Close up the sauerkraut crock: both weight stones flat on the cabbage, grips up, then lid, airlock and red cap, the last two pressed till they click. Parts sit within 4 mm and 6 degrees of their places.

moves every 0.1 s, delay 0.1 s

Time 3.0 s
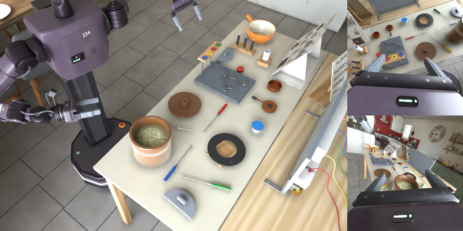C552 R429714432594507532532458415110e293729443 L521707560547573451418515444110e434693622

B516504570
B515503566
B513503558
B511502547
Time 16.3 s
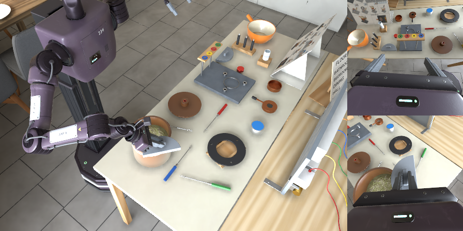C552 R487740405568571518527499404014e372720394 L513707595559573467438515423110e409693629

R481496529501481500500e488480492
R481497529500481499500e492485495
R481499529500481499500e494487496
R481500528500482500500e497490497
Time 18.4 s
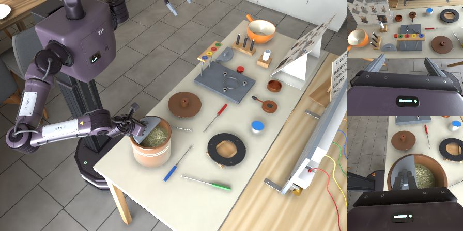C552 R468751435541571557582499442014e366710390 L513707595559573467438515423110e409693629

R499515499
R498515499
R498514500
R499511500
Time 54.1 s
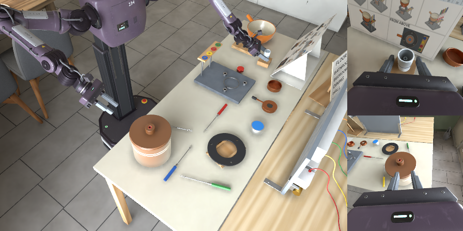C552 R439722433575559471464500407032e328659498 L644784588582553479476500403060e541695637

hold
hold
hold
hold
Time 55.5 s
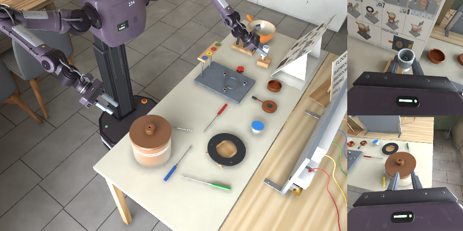C552 R439722433575559471464500407032e328659498 L635769579580553472467500406035e537690647

L460484462500512500500
L461485462500511500500
L461485461499511500500
L460487461500512500500
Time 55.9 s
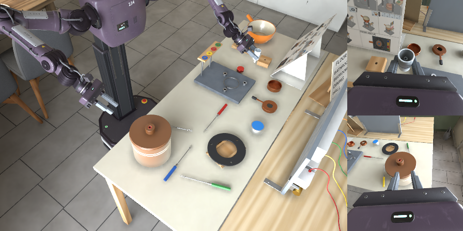C552 R439722433575559471464500407032e328659498 L618762562574553459451500413035e534689651

L460487462500512500500
L460487462500512500500e505497494
L460488462500512500500e507497490
L460488461500512500500e508497488
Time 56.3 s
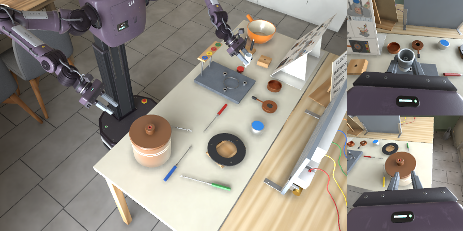C552 R439722433575559471464500407032e328659498 L600757545566553446437500423035e535688650

L459488461500511500500e510497486
L459488462500511500500
L459489463499512500500
L459489462499512500500
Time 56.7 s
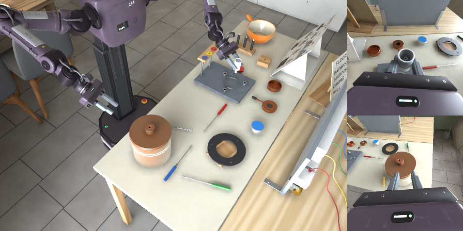C552 R439722433575559472464500407032e328659498 L583752527556553436424501435035e538687644

L459488462500512500500
L459489462500512500500e511494472
L460489463500511500500
L459489463500511500500
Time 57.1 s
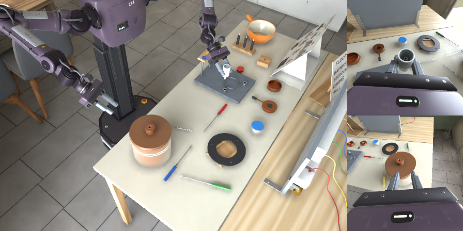C552 R439722433575559471464500407032e328659498 L567748512545553428415500448035e543685634

L459489463500512501500
L459490463500512501500e507494464
L459490463500512500500e505492462
L459489464500512499500
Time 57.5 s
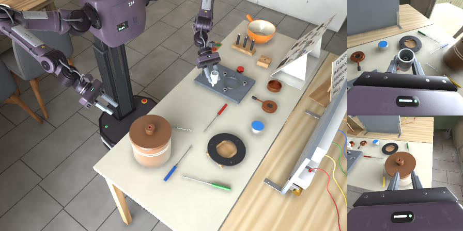C552 R439722433575559471464500407032e328659498 L547743493529553420406500466035e546683620

L459489464500511500500
L459490464500511500500
L459490464499512500500
L459490464499512501500e494494461
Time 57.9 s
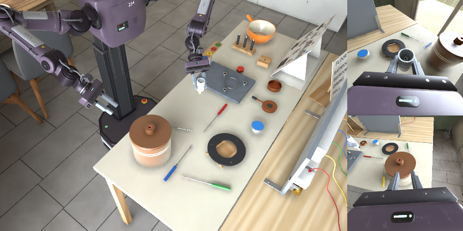C552 R439722433575559471464500407032e328659498 L529739476515553417402500482035e547681603

L459490464500512500500
L459491465500512500500
L459492465500511500500
L459491465499511500500
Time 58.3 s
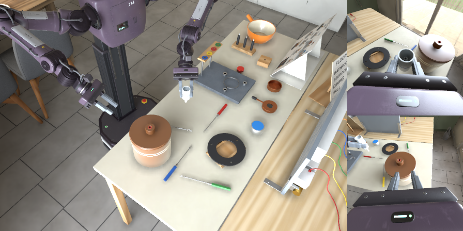C552 R439722433575559471464500407032e328659498 L511735460499553415400500501035e543679586

L459491465499512500500
L459492465500512500500
L459492465500512500500e474498460
L459494466500511500500e471497462
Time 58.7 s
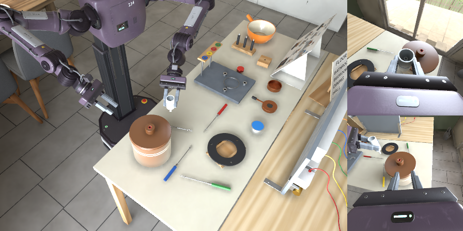C552 R439722433575559472464500407032e328659498 L495733445486553416401500516035e535679569

L461495467499511500500
L467497472499510500500
L476501480500507500500
L486503489500504500500
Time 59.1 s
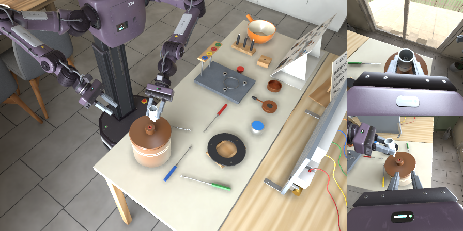C552 R439722433575559471464500407032e328659498 L475731428471553421406500535035e523679554

L494501497
hold
hold
hold
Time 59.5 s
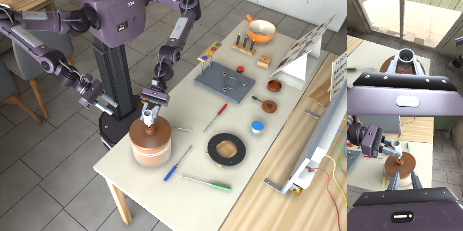C552 R439722433575559472464500407032e328659498 L471732425468553422408500538035e519680550

hold
hold
hold
L501499503
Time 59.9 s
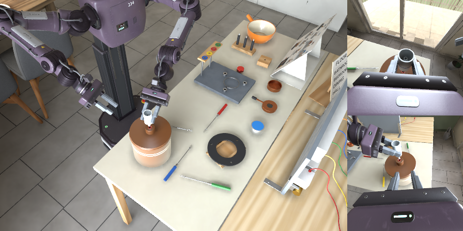C552 R439722433575559472464500407032e328659498 L471731425468553422407500538035e519680550

L501499504
hold
hold
hold
L501504502
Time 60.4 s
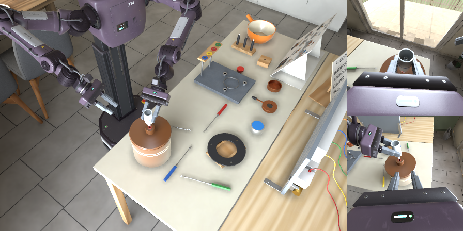C552 R439722433575559472464500407032e328659498 L472732425468553422407500538035e519680551

L501508503
L501508503
L501505502
L500504501
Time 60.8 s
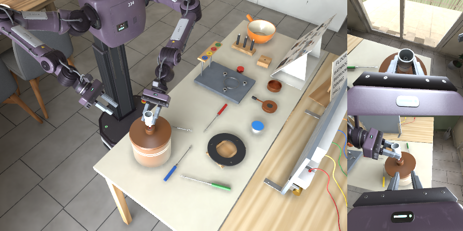C552 R439722433575559472464500407032e328659498 L472734425468553422407500538035e519682551

L499503502
hold
hold
L499503501
L498502500
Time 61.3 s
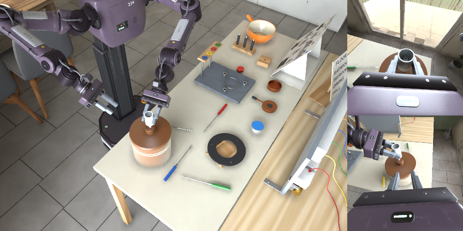C552 R439722433575559472464500407032e328659498 L472735425468553421407500538035e519682551

L499502499
L500501499
L502498502
L503497504
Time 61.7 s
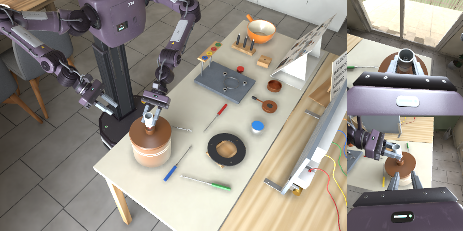C552 R439722433575559472464500407032e328659498 L472736425468554422408500538035e519683550

L502498505
L501499505
L500499505
L498499504
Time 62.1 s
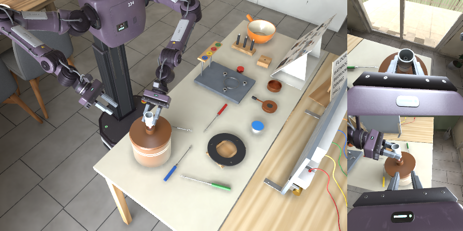C552 R439722433575559471464500407032e328659498 L472735425468553421407500538035e520683551

L497499503
L497499502
L499500501
L501501501
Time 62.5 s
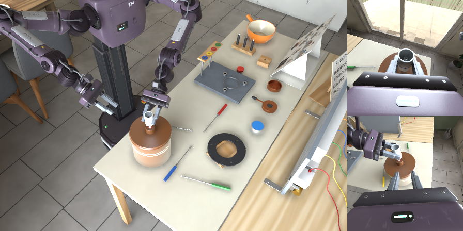C552 R439722433575559472465500407032e328659498 L472736426468553421407500538035e520682551

hold
hold
hold
L501504502
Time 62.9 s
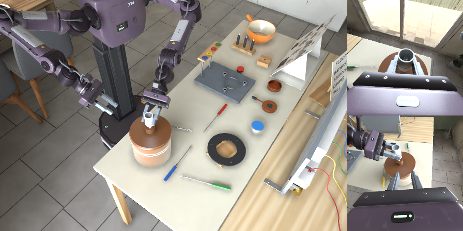C552 R439722433575559472464500407032e328659498 L472736425468553422408500538035e519683550

L500509502
L500511501
L500510501
L500510502
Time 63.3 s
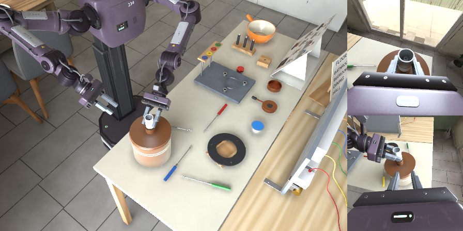C552 R439722433575559472464500407032e328659498 L472740425468553422407500538035e519685550

L500513502
L500514502
L500513502
L500506502
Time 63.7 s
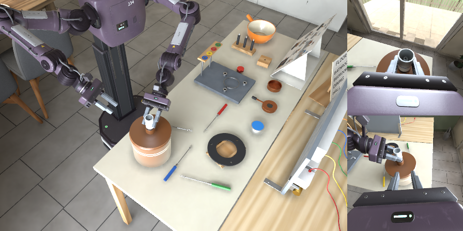C552 R439722433576559471465500407032e328659498 L472740425468551421407500538035e519686550

L500500502
L500498502
hold
hold
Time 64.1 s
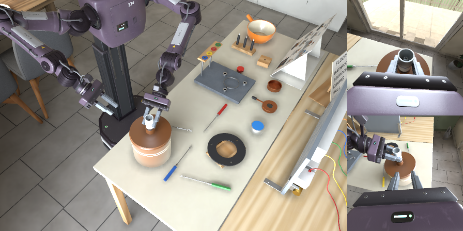C552 R439722433575559472464500407032e328659498 L472740425467552421408500538035e519686550

hold
L500498502501500500519
hold
hold
hold
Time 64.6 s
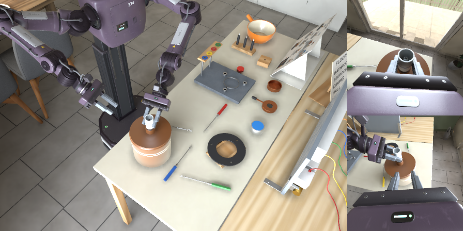C552 R439722433575559472464500407032e328659498 L472740425467552421408500538039e519686550

hold
hold
hold
hold
L504492511500500499514
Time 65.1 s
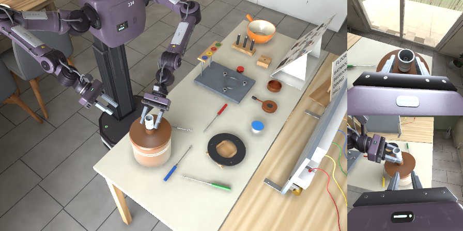C552 R439722433575559472464500407032e328659498 L472740425468553422408500538054e519685550

L508484522
L515478532499499500500
L521478538
L528483541500498500500
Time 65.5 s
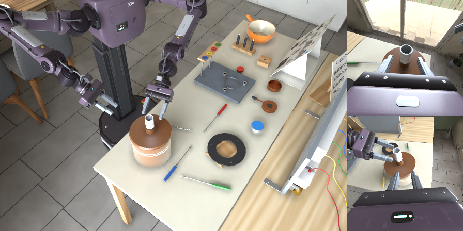C552 R439722433576559472465500406032e328659498 L477733435469553421407501537068e526681557

L533489541501496500500
L535494542501496500500e523491541
L536496542501496500500
L536498542501496500500
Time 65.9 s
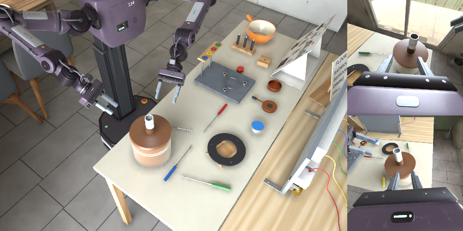C552 R439722433576559472465500406032e328659498 L492729453473553420405501532068e538676575

L537499543501496500500
L537499543501496500500
L537499542500496500500
L536501542500496500500e504500547
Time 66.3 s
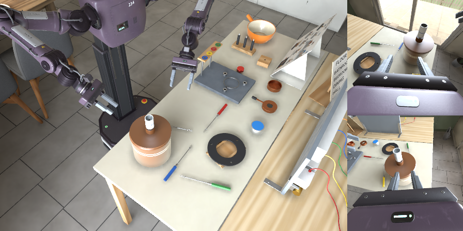C552 R439722433576559472465500407032e328659498 L508728471478554419403500526068e545676596

L536502543501496500500
L536501542501496500500
L536503542501496500500
L537504542501496500500
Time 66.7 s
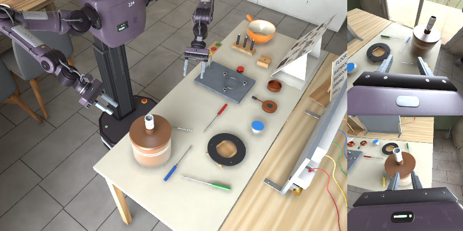C552 R439722433576559472465500407032e328660498 L524729489484555418402500520068e546677618

L537504542500496500500
L536505542500496500500
L535506542501496500500
L535506542501496500500
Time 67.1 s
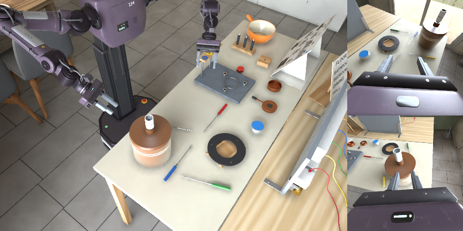C552 R439722433575559472465500407032e328660498 L540731508489555417401500514068e541681638

L536507541501496500500
L536509541501496500500
L535510541501496500500
L535511541500496500500
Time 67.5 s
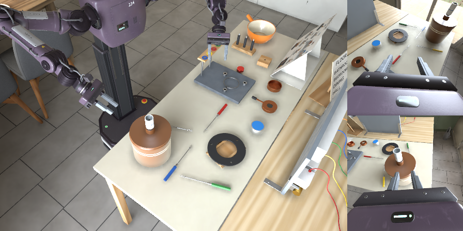C552 R439722433575559472465500407032e328660498 L554734523493556417400500508068e533685652

L534512540500496500500
L534515540501496500500
L534516539501496500500
L533518539500496500500
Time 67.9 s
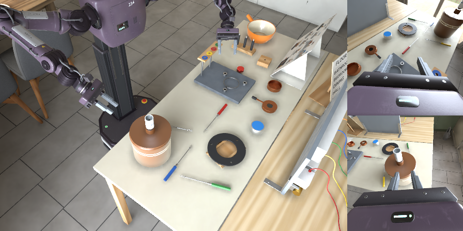C552 R439722433575559472465500407032e328660498 L571741543499557418400500501068e526688660

L532520539500496500500
L531524537501496500500
L531526536501496500500
L529530534501497500500
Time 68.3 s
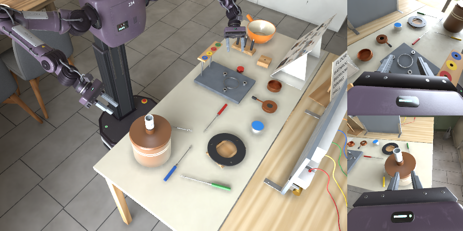C552 R439722433575559471464500407032e328660498 L586751560504557418400500495068e524688663

L526534531500497499500
L523539527500497499500
L520542524501497500500
L514543518
